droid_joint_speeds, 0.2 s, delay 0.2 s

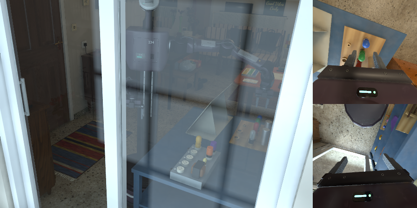R joints -2 2 -31 113 2 -110 30, 373 -43 127, 0 0 -100, 0 100 0, 110. L joints 65 95 -101 39 -67 29 31, 151 799 165, 0 0 -100, 15 99 0, 51. Torso joints 831. Base. Camera 2043 239 961, -91 -7 -40, -9 99 3

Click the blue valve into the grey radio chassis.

[0.00, 0.00, 0.00, 0.00, 0.00, 0.00, 0.00, 0.00, -0.29, -0.11, -0.27, 0.06, 0.63, 0.28, 0.53, 0.54, 0.000, 0.000, 0.000, 0.00]
